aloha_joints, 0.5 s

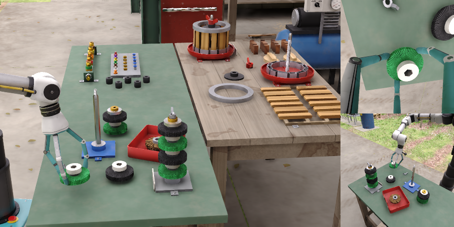R joints 58 79 -79 105 -112 63 -129, 453 -421 73, 20 -7 -98, 92 -34 21, 81, tips 0 -27 202, 49 29 201, -50 28 201. Torso joints 432. Base. Camera 889 -1899 947, -7 91 -41, 100 8 0
[1.010, 1.380, -1.376, 1.829, -1.954, 1.108, -2.244, 0.47, 0.000, -0.027, 0.202, 0.049, 0.029, 0.201, -0.050, 0.028, 0.201, 0.432, 0.000, 0.000, 0.000]

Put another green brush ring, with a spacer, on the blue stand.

[1.193, 1.266, -1.295, 2.022, -1.896, 1.435, -2.110, 0.38, 0.000, -0.018, 0.201, 0.037, 0.023, 0.200, -0.038, 0.022, 0.200, 0.432, 0.000, 0.000, 0.000]
